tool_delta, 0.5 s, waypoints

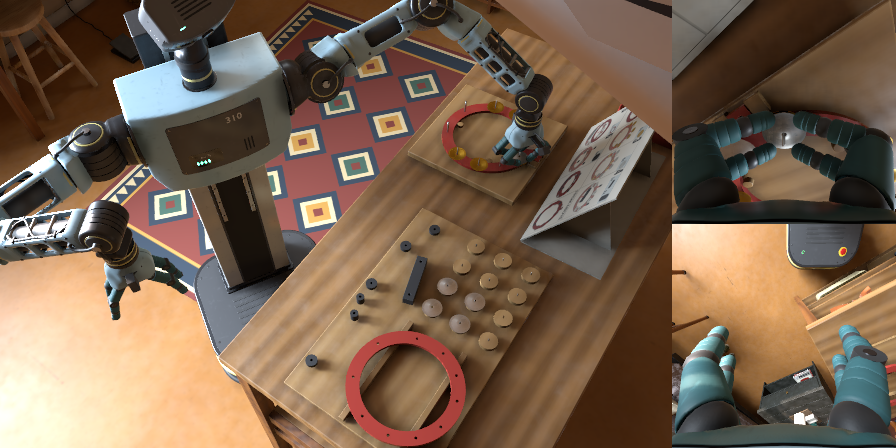R -438 1033 597, 0 100 0, 92 0 39, 112, tips 19 -66 131, 19 66 131, -19 66 131, -19 -66 131. L 367 1220 1049, 1 100 0, -94 1 -35, 15, tips 19 15 109, 19 -15 109, -19 -15 109, -19 15 109. Base. Camera 1248, -6 81 58, 100 7 0

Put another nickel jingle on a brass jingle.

R500500500t500500500r500500500 L500500500500500500515t500507500i500492500m500492500r500508500 B500500500
